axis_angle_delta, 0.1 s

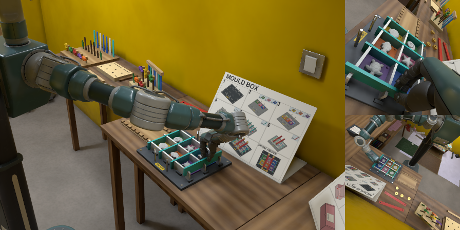R 393 -542 66, 0 2 -100, 35 94 2, 1, tips 16 39 125, 24 54 126, 6 56 125, -10 43 56, -22 42 51. Base. Camera -521 -1031 833, 71 50 -50, 59 -81 2

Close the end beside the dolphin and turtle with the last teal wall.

position: 0.1 0.1 -0.8; gripper: 0.1; thumb: 0.4 1.6 -0.6; index: -0.2 -0.9 -0.4; middle: -0.1 -0.6 -0.3; ring: 0.0 0.0 0.0; little: 0.1 -0.1 0.1
base: 0.0 0.0 0.0
